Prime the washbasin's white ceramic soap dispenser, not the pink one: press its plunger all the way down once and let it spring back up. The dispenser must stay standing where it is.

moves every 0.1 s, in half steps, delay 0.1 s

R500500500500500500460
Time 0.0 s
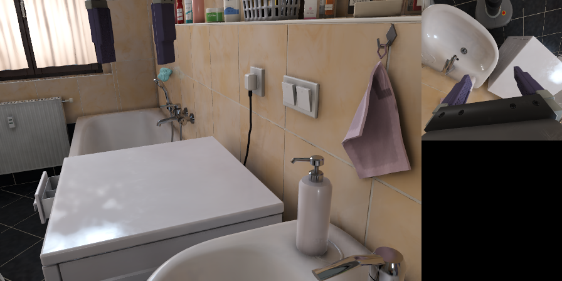C519 R473511370500600500411500545094e427404318

R514502505502502498460
R534506509504508496460
R561512519508514492460
R585520526512518489460
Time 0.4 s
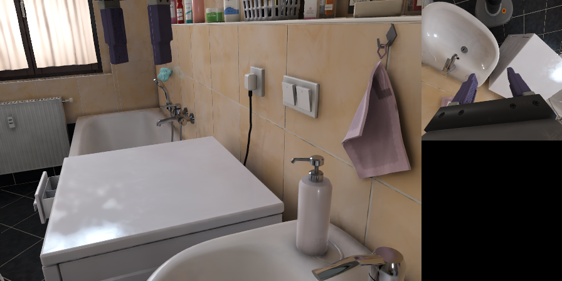C519 R477512371502600502412501548048e429405319

R605526532515522485460
R617532537517526483473
R626536539517528483500
R628540541519528481500
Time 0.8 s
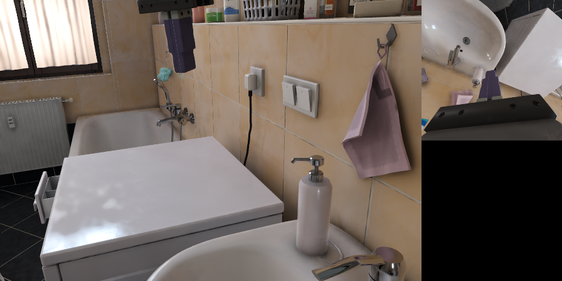C519 R495517377510599509420503560000e438409326

R628544541519528481500
R624550541519530481500
R622554543519530481500
R620560543519530479500
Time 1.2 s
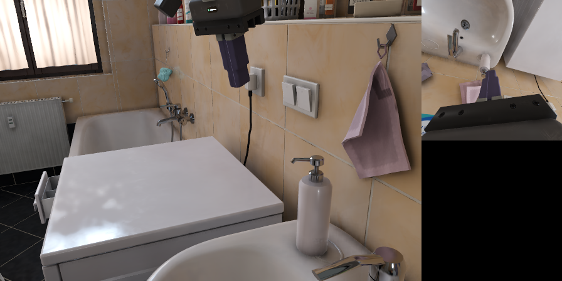C519 R518526385523596517432503574000e449416335

R616564543519528479500
R612570543519528479500
R602570540519528481500
R590570538517526483500
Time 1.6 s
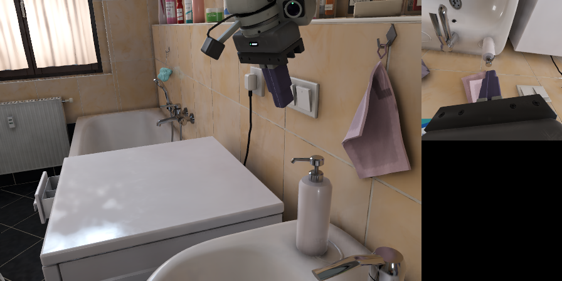C519 R536537392536591521445502584000e459427344

R573560531515522485500
R553550524512516489500
R535532516508510490500
R518518509
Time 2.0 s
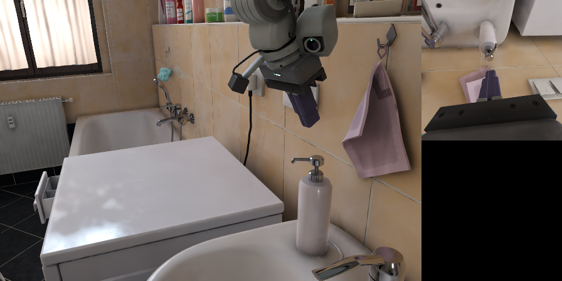C519 R544545395543587523453500588000e465436350

hold
hold
hold
R500502500
R508516502
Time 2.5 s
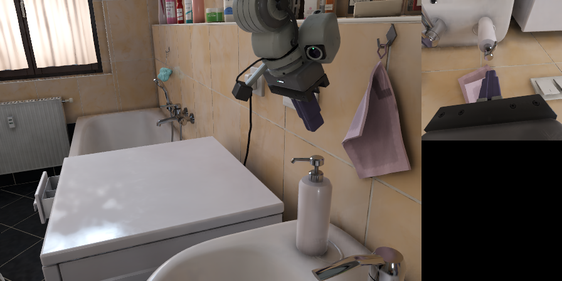C519 R545545396544587523453500588000e465437351

R518532507
R522544509
R522550509
R516550507
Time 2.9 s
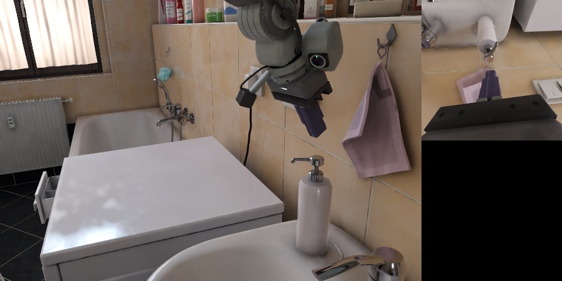C519 R547550397544587523453500588000e469442352

R510550502
R506548500
R502544500
R500542500
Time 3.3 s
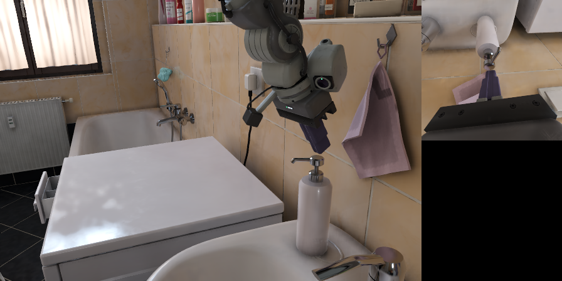C519 R549559398544586523453500588000e472448354

R498544500
R500552500
R500552500
R500546500
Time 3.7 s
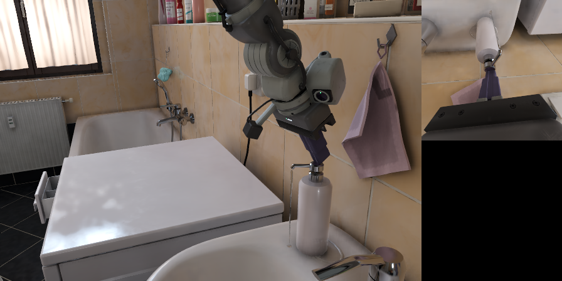C519 R549562397546586524453500588000e473450355

hold
hold
hold
R500528500
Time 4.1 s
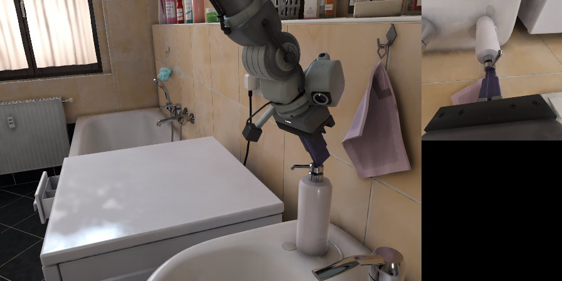C519 R549562397546585525453500588000e474450355

R500508500
R500486500
R498462500
R488444494
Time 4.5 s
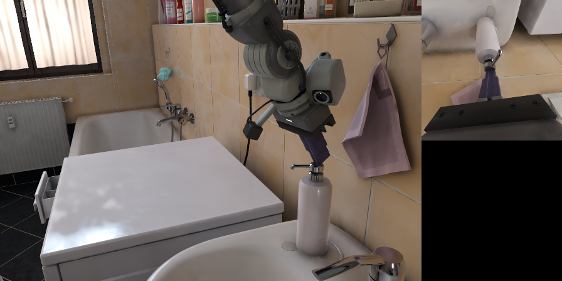C519 R549560397545586524453500588000e472448354

R475438487
R463428480
R453438476
R465462481
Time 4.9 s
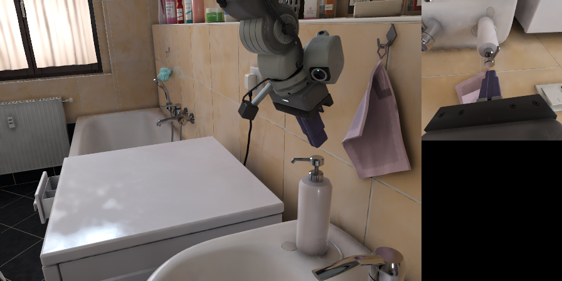C519 R545550395545586524453500588000e467438351

R480482489
hold
hold
hold
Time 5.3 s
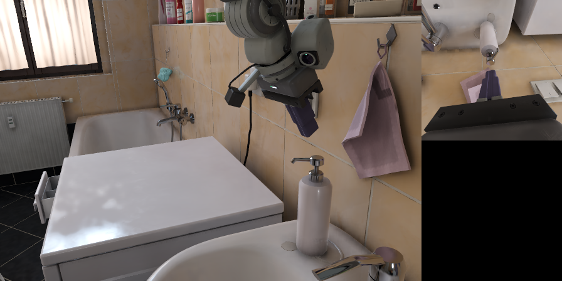C519 R542547394544586523453500588000e465435350

R480480489500500500540
R459460478500500500540
R437438467500500500540
R427430463500500500540
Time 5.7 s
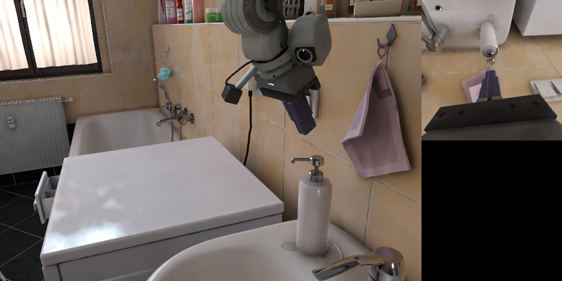C519 R537542391545586524453500588010e460430348

R433436463500502502540
R443446470500502502540
R463466478500500502540
R480482489498500500523
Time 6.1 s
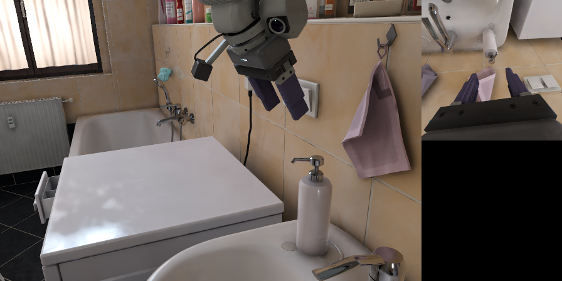C519 R528533386545586524454499589082e451421342

hold
hold
hold
hold
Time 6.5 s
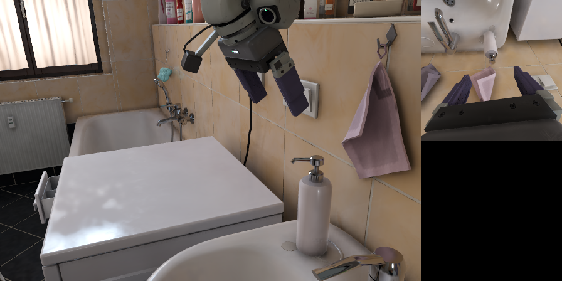C519 R526532386545586523454500589094e449420342

R500500498
hold
hold
hold
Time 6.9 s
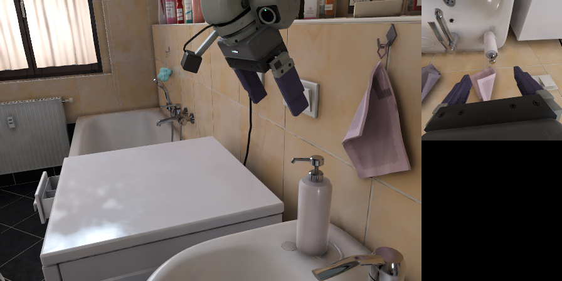C519 R526532385545586523454500589094e449420342

hold
hold
hold
hold
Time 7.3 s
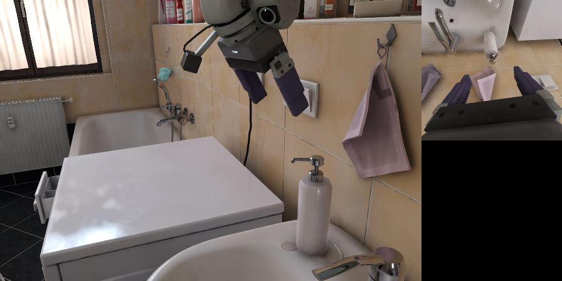C519 R526532385545586523454500589094e449420342

hold
hold
hold
hold
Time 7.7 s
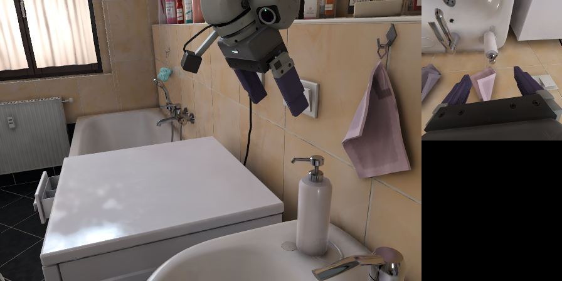C519 R526532385545586523454500589094e449420342

hold
hold
hold
hold
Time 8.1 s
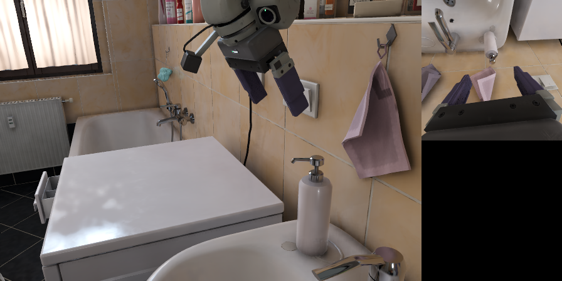C519 R526532385545586523454500589094e449420342

done
